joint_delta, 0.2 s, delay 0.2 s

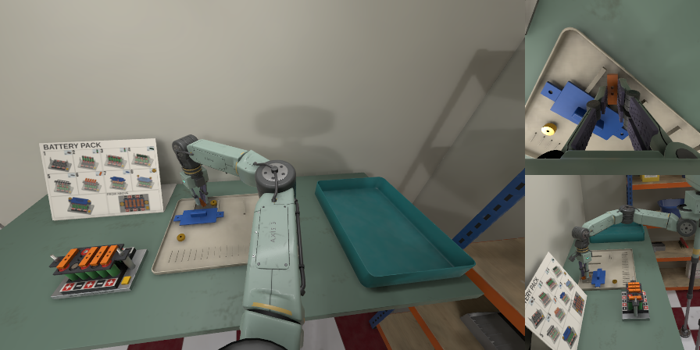R joints 19 100 -95 72 -79 88 14, 822 179 39, 0 0 -100, 62 -79 0, 15. Torso joints 616. Base. Camera 243 -11 562, 81 -10 -58, -12 -99 0

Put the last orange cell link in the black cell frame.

R480562536512545555576485
